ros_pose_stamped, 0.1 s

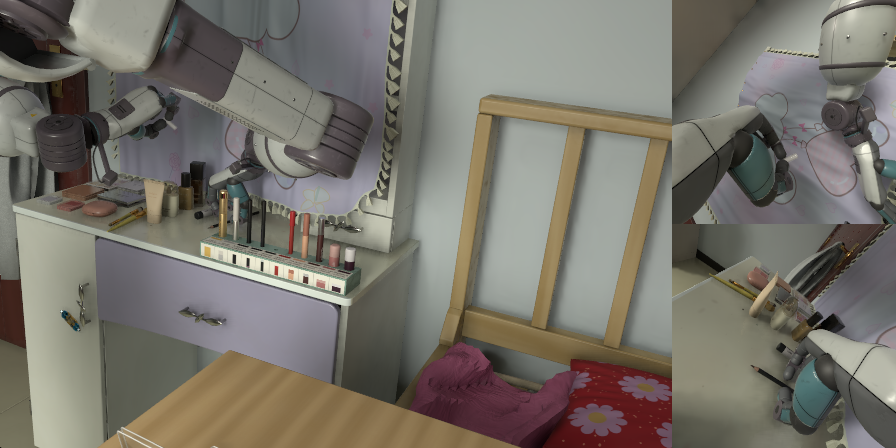R 773 92 4, 12 -1 -99, 14 99 1, 5, tips 25 40 134, 27 76 135, 8 54 93. L 614 142 261, 92 24 -30, -38 44 -81, 0, tips 25 -46 134, 27 -69 135, 9 -56 78. Base. Camera -440 -879 551, 82 46 -33, 51 -86 8
right_pose: {position: {x: 0.7729, y: 0.0924, z: 0.0039}, orientation: {x: 0.068, y: 0.996, z: -0.001, w: 0.061}}
right_gripper: {position: 0.0050}
right_thumb: {thumb_x: 0.0245, thumb_y: 0.0398, thumb_z: 0.1336}
right_index: {index_x: 0.0268, index_y: 0.0761, index_z: 0.1352}
right_middle: {middle_x: 0.0081, middle_y: 0.0543, middle_z: 0.0927}
left_pose: {position: {x: 0.6138, y: 0.1417, z: 0.2609}, orientation: {x: -0.480, y: 0.648, z: -0.219, w: 0.549}}
left_gripper: {position: 0.0000}
left_thumb: {thumb_x: 0.0247, thumb_y: -0.0462, thumb_z: 0.1337}
left_index: {index_x: 0.0274, index_y: -0.0687, index_z: 0.1355}
left_middle: {middle_x: 0.0088, middle_y: -0.0557, middle_z: 0.0785}
base: {forward: 0.0000, left: 0.0000, turn_left: 0.000}

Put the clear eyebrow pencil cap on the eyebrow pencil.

right_pose: {position: {x: 0.7734, y: 0.0924, z: 0.0015}, orientation: {x: 0.068, y: 0.996, z: -0.001, w: 0.061}}
right_gripper: {position: 0.0054}
right_thumb: {thumb_x: 0.0245, thumb_y: 0.0399, thumb_z: 0.1336}
right_index: {index_x: 0.0269, index_y: 0.0763, index_z: 0.1353}
right_middle: {middle_x: 0.0081, middle_y: 0.0543, middle_z: 0.0928}
left_thumb: {thumb_x: 0.0254, thumb_y: -0.0523, thumb_z: 0.1319}
left_index: {index_x: 0.0294, index_y: -0.0591, index_z: 0.1295}
left_middle: {middle_x: 0.0088, middle_y: -0.0557, middle_z: 0.0784}
base: {forward: 0.0001, left: 0.0000, turn_left: 0.000}
